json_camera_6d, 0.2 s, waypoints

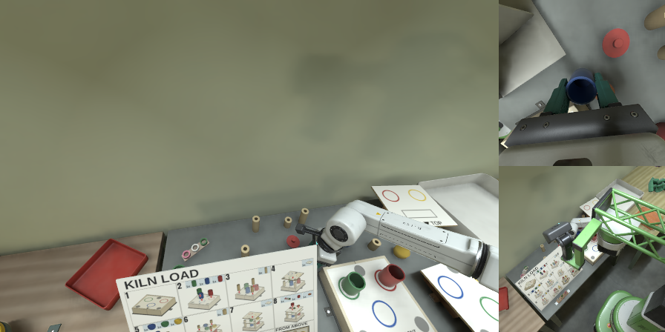R 212 316 636, -17 71 68, 20 -65 73, 46. Base. Camera 1483, 0 -75 -67
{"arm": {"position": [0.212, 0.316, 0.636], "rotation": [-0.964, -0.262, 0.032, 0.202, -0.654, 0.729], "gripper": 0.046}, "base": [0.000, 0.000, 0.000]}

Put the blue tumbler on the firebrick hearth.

{"arm": {"position": [0.217, 0.284, 0.602], "rotation": [-0.965, -0.262, 0.031, 0.201, -0.654, 0.729], "gripper": 0.041}, "base": [0.000, 0.000, 0.000]}
